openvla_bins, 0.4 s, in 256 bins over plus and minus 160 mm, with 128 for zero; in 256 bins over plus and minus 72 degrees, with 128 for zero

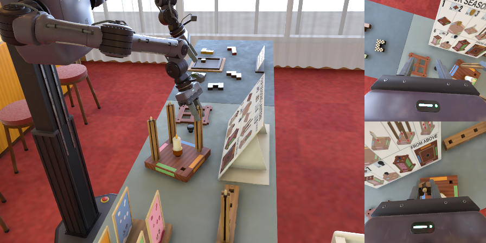R 67 -22 1307, 42 86 28, -52 48 -70, 23. L 55 -289 1490, 55 71 43, -3 54 -84, 58. Base. Camera 1694, -6 -84 -54

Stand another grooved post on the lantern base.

129 137 133 128 128 128 1 128 128 128 128 128 128 133 128 128 128
